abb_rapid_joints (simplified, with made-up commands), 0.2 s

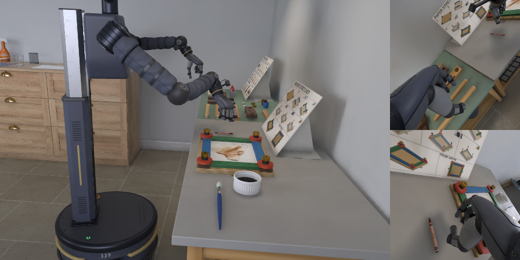R joints 49 14 -60 80 11 -108 103, 587 -134 73, 1 0 -100, 52 -86 0, 10, tips 17 29 106, 18 65 108, 6 43 74, -10 40 66, -21 39 60. L joints 53 72 -52 111 80 -59 0, 514 302 223, 1 0 -100, -82 57 0, 28, tips 15 -17 125, 15 -77 126, 6 -43 74, -10 -40 66, -21 -39 60. Torso joints 690. Base. Camera 120 -1543 501, 20 93 -31, 98 -20 4
T_ROB_R: MoveAbsJ [48.7,14.2,-60.3,80.4,11.2,-108.3,103.5], v10, fine, tool0;
T_ROB_R: g_MoveTo 9.6;
T_ROB_R: Set_thumb [17.5,29.5,106.5];
T_ROB_R: Set_index [17.7,64.7,107.5];
T_ROB_R: Set_middle [6.3,43.4,74.3];
T_ROB_R: Set_ring [-10.0,40.5,66.0];
T_ROB_R: Set_little [-21.5,38.7,59.5];
T_ROB_L: MoveAbsJ [53.1,72.1,-52.3,111.2,80.3,-58.6,0.2], v10, fine, tool0;
T_ROB_L: g_MoveTo 28.3;
T_ROB_L: Set_thumb [15.1,-16.7,124.6];
T_ROB_L: Set_index [15.0,-76.5,125.5];
T_ROB_L: Set_middle [6.2,-43.4,74.1];
T_ROB_L: Set_ring [-9.6,-40.1,65.7];
T_ROB_L: Set_little [-21.4,-39.5,59.9];
Set_torso [689.6];
Set_base [0.0,0.0,0.0];

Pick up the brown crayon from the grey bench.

T_ROB_R: MoveAbsJ [49.5,7.3,-57.8,69.8,9.5,-112.5,112.9], v300, fine, tool0;
T_ROB_R: g_MoveTo 9.8;
T_ROB_R: Set_thumb [17.1,29.2,106.0];
T_ROB_R: Set_index [17.6,64.9,107.6];
T_ROB_R: Set_middle [6.3,43.3,74.3];
T_ROB_R: Set_ring [-10.1,40.6,66.0];
T_ROB_R: Set_little [-20.5,38.7,59.7];
T_ROB_L: MoveAbsJ [53.1,72.1,-52.2,111.2,80.4,-58.6,0.1], v10, fine, tool0;
T_ROB_L: Set_thumb [14.9,-16.9,124.6];
T_ROB_L: Set_index [15.7,-76.8,125.5];
T_ROB_L: Set_middle [6.4,-43.4,73.8];
T_ROB_L: Set_ring [-9.6,-40.0,65.7];
T_ROB_L: Set_little [-21.2,-39.5,60.0];
